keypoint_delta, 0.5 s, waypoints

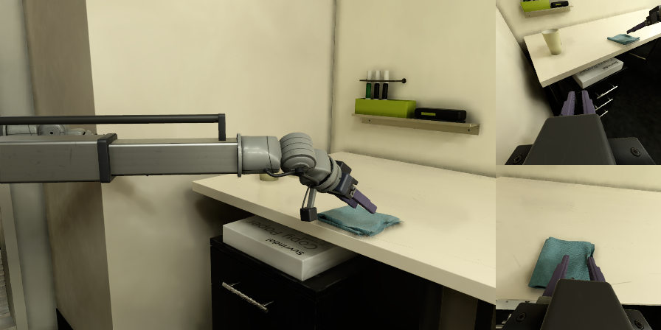R 239 278 851, 65 56 52, 62 0 -78, 36. L -269 254 1077, 86 47 19, 21 0 -98, 13. Camera 1068, 0 22 98, 100 0 0

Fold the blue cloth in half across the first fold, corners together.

R544511510495522482491522479 L500500500
